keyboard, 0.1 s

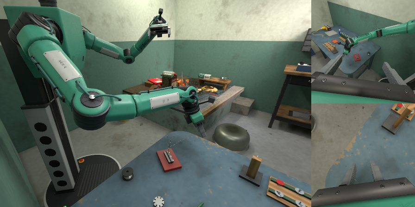R 215 411 579, 43 90 -3, 7 -7 -100, 38. L 19 -3 980, -4 41 -91, -99 7 8, 110. Camera 527, 0 41 91, 100 0 0

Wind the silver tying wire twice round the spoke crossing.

R> a1 w2 q1
